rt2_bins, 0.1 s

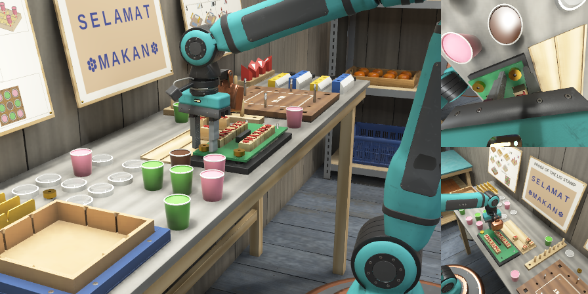R 476 18 48, 0 0 -100, 98 -22 0, 36. Camera -34 1165 455, 36 -88 -31, -93 -38 -1

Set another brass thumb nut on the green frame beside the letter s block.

0 129 128 132 128 128 128 171
